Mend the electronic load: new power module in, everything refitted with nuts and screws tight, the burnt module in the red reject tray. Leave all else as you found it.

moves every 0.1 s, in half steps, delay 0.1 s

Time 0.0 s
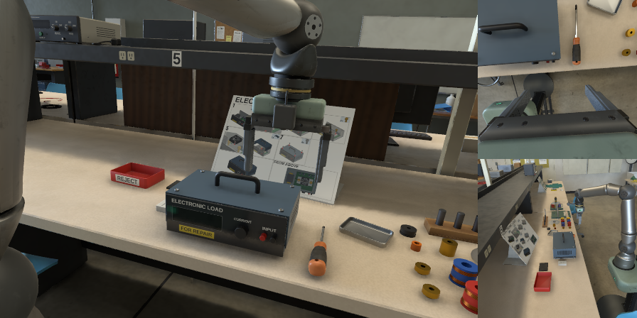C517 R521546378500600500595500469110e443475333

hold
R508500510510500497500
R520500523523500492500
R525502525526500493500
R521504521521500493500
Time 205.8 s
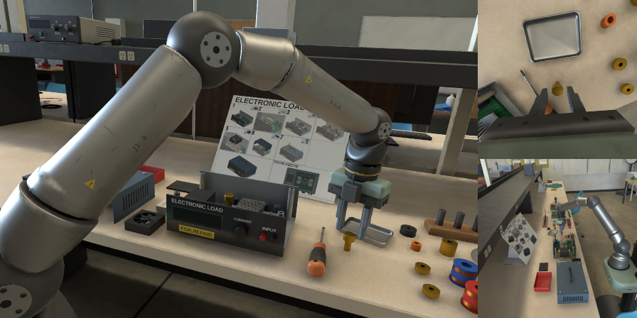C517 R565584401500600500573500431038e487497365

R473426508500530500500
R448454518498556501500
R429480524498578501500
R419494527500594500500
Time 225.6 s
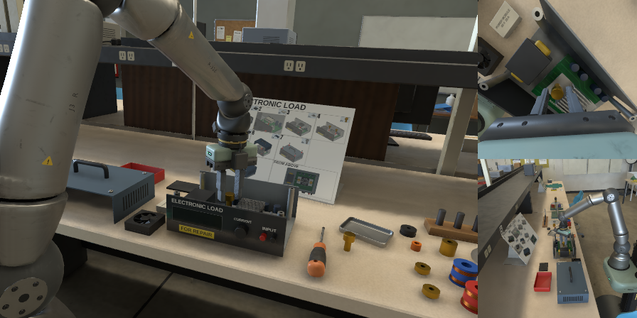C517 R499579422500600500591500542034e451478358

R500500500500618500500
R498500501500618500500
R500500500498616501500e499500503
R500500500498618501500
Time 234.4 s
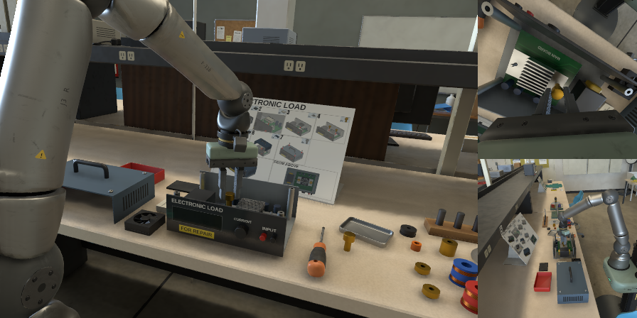C517 R499579422500600500407500463024e446478362

R500500500500382500500
R500500500500382500500
R500500500500382500500
R500500500501382502500
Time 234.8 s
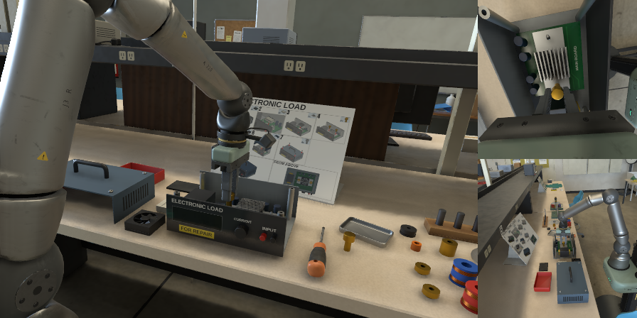C517 R499578422500600500471499404024e447478361

R500500500501382502500
R500500500503382501500
R500500500503384501500
R500500500500382500500
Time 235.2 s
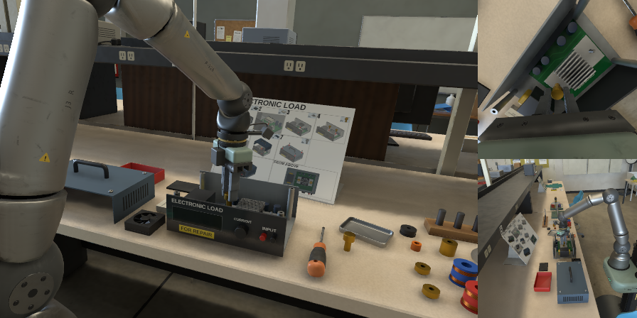C517 R499578422500600500557500418024e449478360

R500500500500382500500
R500500500501382502500
R500500500501382502500
R500500500501382502500
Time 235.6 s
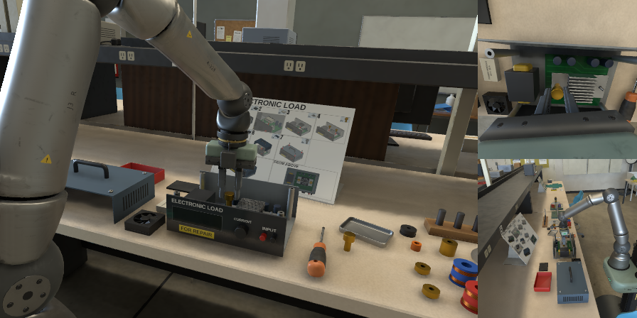C517 R499578422500600500600500493024e450478358

R500500500501382502500
R501500502500382500500
R500500500502382499500
R500500500502382499500
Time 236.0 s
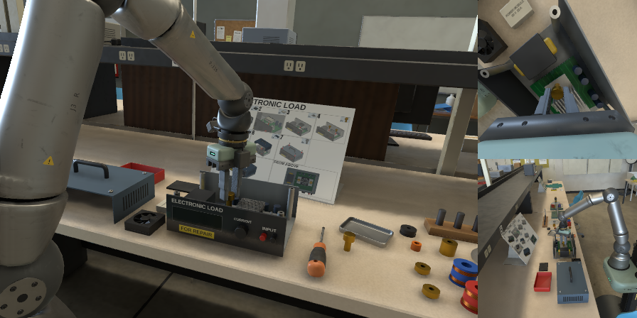C517 R499578422500600500567501574024e452478357

R500500500500382500500
R500500500500382500500
R500500500501392502500e512502489
R500500500500432500500
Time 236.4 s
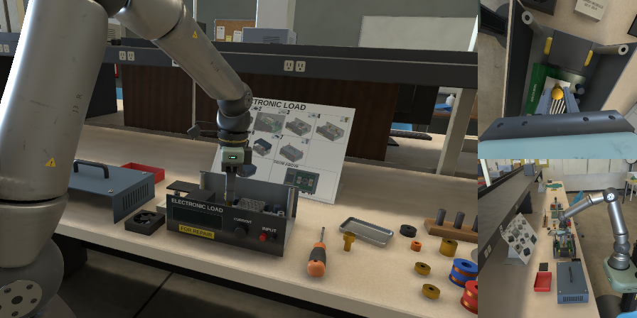C517 R499578422500600500484500599024e453478356

R500500500500476500500
hold
hold
R500498500
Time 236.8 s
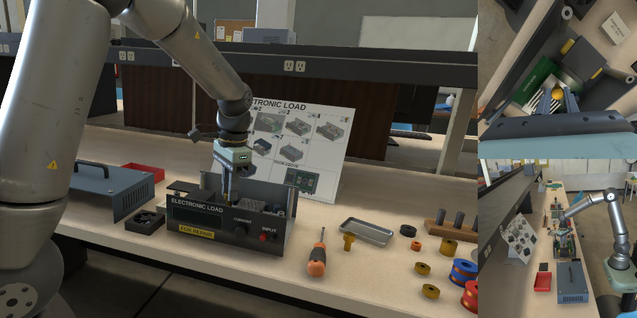C517 R499578422500600500456500590024e455478355

R500496500
R500494500
R500492500
R500492500
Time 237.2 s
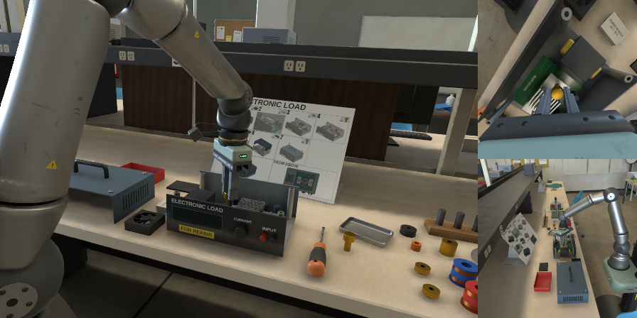C517 R499577422499600500456500590024e454478355

R500494500
hold
hold
hold
R500476500
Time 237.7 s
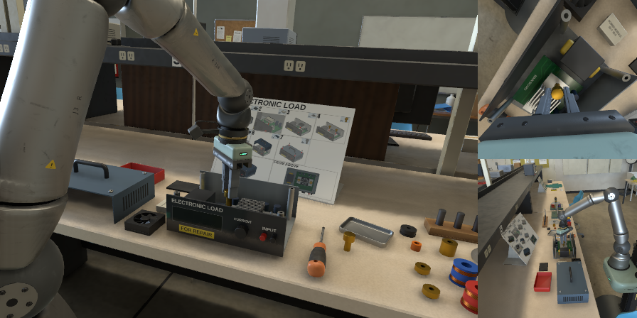C517 R499577422499600500456500590024e454478355

R502450499
R512434493500502500500
R526434485500504500500
R553456473500510500500
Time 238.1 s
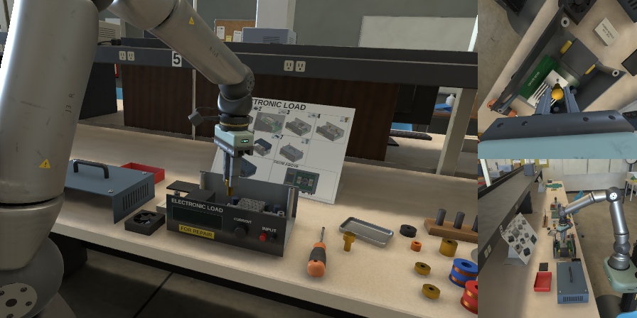C517 R500568422500600500456500590024e451477352

R577482462500514500500
R592498456500516500500
R590500452500516500500
R590500452500516500500
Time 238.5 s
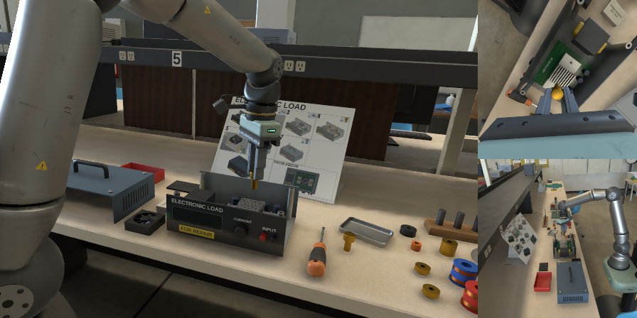C517 R515562414500600500465500594024e455478351

R593500453499516498500
R593500453499516498500
R592502451500516500500
R592502451500518500500
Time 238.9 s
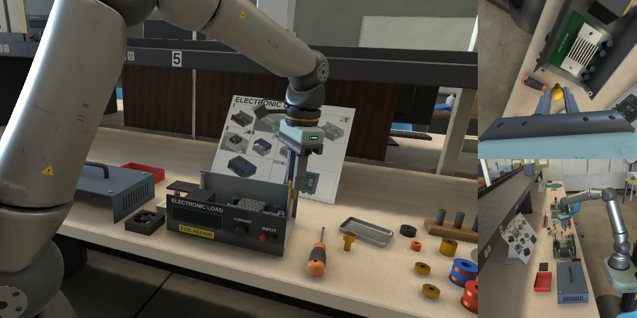C517 R535561404500600500477500597024e464481352

R593502453499518498500
R586506457499514498500
R574518461502512499500
R545544475502508499500
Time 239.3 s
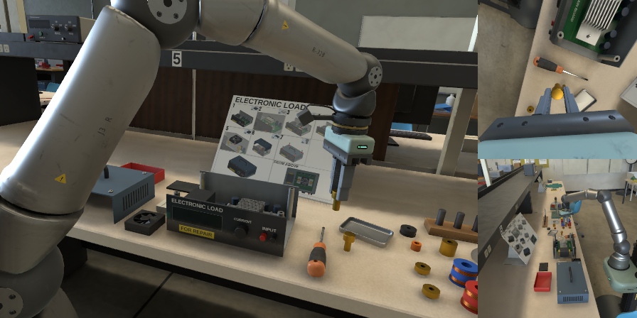C517 R555562393500600500489500599024e476486352

R519564489499504498500
R506556499
R502538499
R499518498
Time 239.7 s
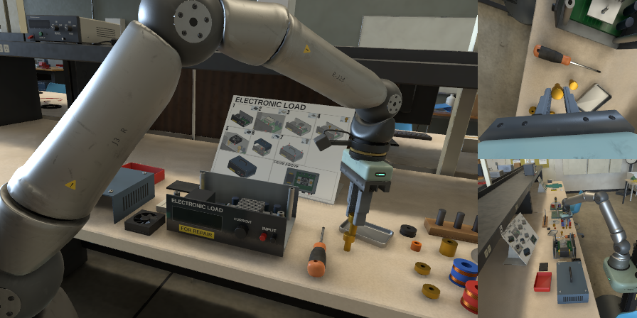C517 R562574390500600500493500600024e483490353

R498506501
hold
hold
R500516500
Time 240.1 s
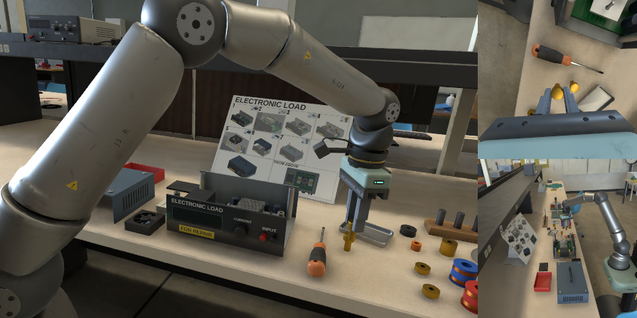C517 R561576390500600500493500600024e483491353

R500534500
R499546498501502502500
R499546498
R500536500
